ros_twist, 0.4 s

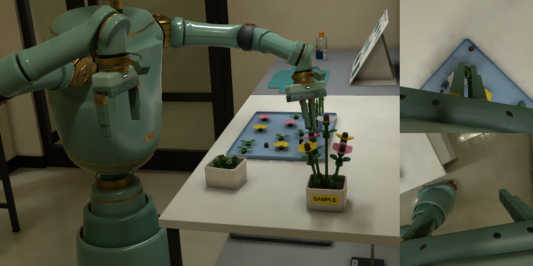R 361 -441 1083, 0 0 -100, 0 -100 0, 110. L 625 155 902, 21 -28 -94, -79 -61 0, 8. Base. Camera 1047 -1427 1457, -42 84 -33, 90 42 -8

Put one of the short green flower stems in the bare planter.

right_twist: {linear: {x: 0.000, y: 0.000, z: 0.000}, angular: {x: 0.00, y: 0.00, z: 0.00}}
right_gripper: {position: 0.110}
left_twist: {linear: {x: -0.001, y: -0.004, z: 0.101}, angular: {x: 0.02, y: 0.01, z: 0.00}}
left_gripper: {position: 0.000}
cmd_vel: {linear: {x: 0.000, y: 0.000}, angular: {z: 0.000}}
